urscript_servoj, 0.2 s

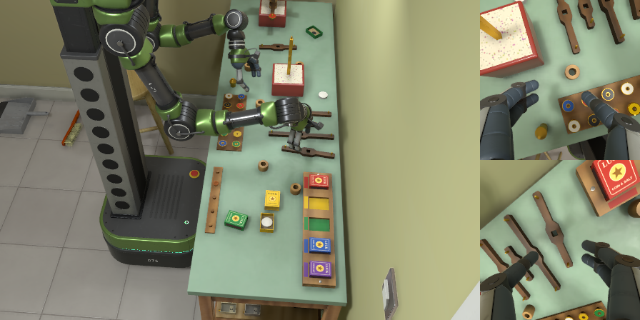R joints -1 13 94 39 -80 118, 603 -138 849, 13 7 -99, -44 -89 -12, 66, tips 0 -42 146, 12 41 146, -12 41 146. L joints 1 -16 127 43 -102 71, 409 137 856, 39 -9 -92, -36 -93 -6, 65, tips 0 42 145, 12 -40 147, -12 -41 147. Torso joints 610. Base. Camera 484 -1399 2259, -5 63 -77, 100 7 0
servoj([-0.0106, 0.2299, 1.6458, 0.6818, -1.3969, 2.0624]) # right
rq_move(121) # right
set_thumb([0.000, -0.042, 0.146]) # right
set_index([0.012, 0.041, 0.146]) # right
set_middle([-0.012, 0.041, 0.146]) # right
servoj([0.0109, -0.2837, 2.2114, 0.7512, -1.7746, 1.2429]) # left
rq_move(123) # left
set_thumb([0.000, 0.042, 0.145]) # left
set_index([0.012, -0.040, 0.147]) # left
set_middle([-0.012, -0.041, 0.147]) # left
set_torso([0.610])
set_base([0.000, 0.000, 0.0000])

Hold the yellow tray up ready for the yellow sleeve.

servoj([0.1780, 0.1504, 1.7320, 0.6942, -1.3851, 2.1990]) # right
rq_move(120) # right
set_index([0.012, 0.042, 0.146]) # right
servoj([0.1132, -0.2751, 2.2091, 0.5547, -1.8942, 0.7220]) # left
rq_move(122) # left
set_index([0.012, -0.041, 0.147]) # left
set_base([0.000, 0.000, 0.0002])
